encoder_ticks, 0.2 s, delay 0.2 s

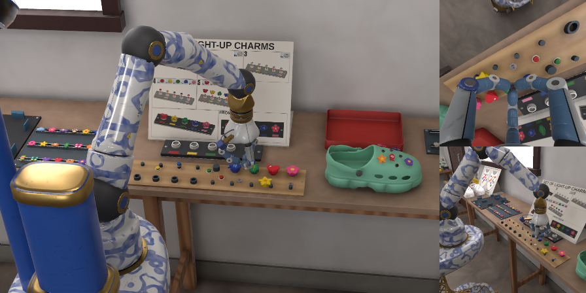R joints 17 31 -22 104 16 48 -79, 441 -253 51, 0 1 -100, 85 53 1, 10, tips 0 -13 132, 12 6 132, -11 6 132. Torso joints 450. Base. Camera -1129 -495 1236, 80 15 -58, 16 -99 -4
2240,2404,1799,3230,2228,2594,1151,10,0,-13,132,12,6,132,-11,6,132,450,0,0,2048

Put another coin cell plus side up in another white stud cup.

2149,2456,1819,3142,2226,2629,1279,0,0,-11,131,7,4,129,-6,4,130,450,0,0,2048
